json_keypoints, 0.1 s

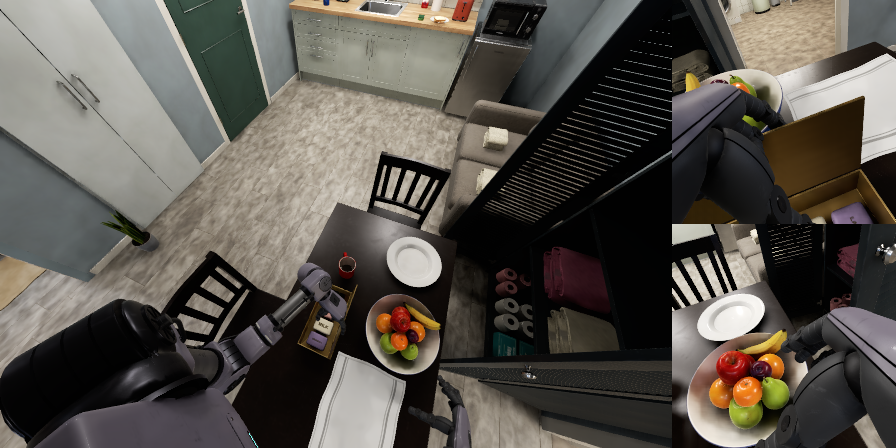R 332 -181 309, 5 66 -75, 96 -25 -16, 96, tips 15 -12 123, 26 105 124, 5 106 125, -16 106 122, -40 102 103. L 286 148 188, -35 -14 -93, -38 93 0, 59, tips 15 4 124, 25 -97 126, 5 -43 74, -11 -40 66, -27 -37 60. Base. Camera 209 48 1070, 38 37 -85, 70 -71 0
{"right": {"points": [326.6, -260.5, 398.1, 276.9, -166.5, 317.9, 387.7, -195.2, 299.3], "thumb": [15.0, -12.1, 123.1], "index": [25.9, 105.5, 124.4], "middle": [5.0, 106.4, 125.3], "ring": [-16.1, 106.2, 121.7], "little": [-39.7, 102.0, 103.2]}, "left": {"points": [327.6, 165.2, 298.9, 270.8, 185.1, 187.8, 300.7, 111.6, 187.7], "thumb": [15.1, 4.2, 124.3], "index": [25.1, -96.8, 125.6], "middle": [5.0, -43.5, 74.0], "ring": [-11.3, -40.3, 66.2], "little": [-27.0, -37.5, 59.6]}, "base": [0.0, 0.0, 0.000]}

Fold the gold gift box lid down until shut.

{"right": {"points": [326.4, -260.5, 398.0, 276.6, -166.4, 317.7, 387.4, -195.1, 299.1], "thumb": [15.0, -12.0, 123.1], "index": [25.9, 105.4, 124.4], "ring": [-16.1, 106.2, 121.8]}, "left": {"points": [315.6, 194.4, 292.6, 259.2, 214.6, 181.3, 289.2, 140.7, 181.2], "thumb": [14.4, 4.3, 124.3], "index": [24.8, -97.1, 125.6], "middle": [5.0, -43.5, 73.5], "ring": [-11.3, -40.3, 65.9], "little": [-27.1, -37.9, 59.7]}, "base": [0.0, -0.2, 0.000]}
